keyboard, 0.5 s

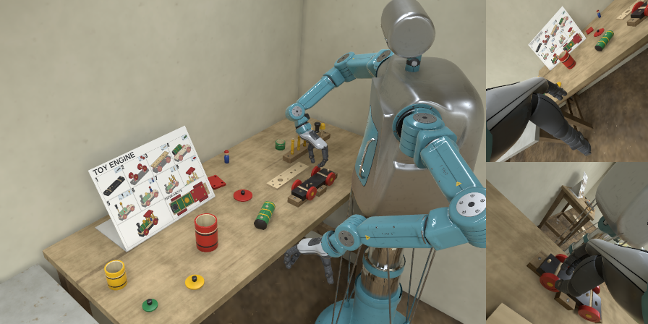R 291 1004 1608, 3 100 -2, 75 -4 -66, 22, tips 15 28 124, 21 65 126, 4 65 125. L 173 916 914, -1 100 0, 83 1 -55, 96, tips 15 12 123, 21 -106 124, 4 -106 125. Base. Camera 1092, 0 53 85, 100 1 0

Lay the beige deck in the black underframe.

R> r5 x1
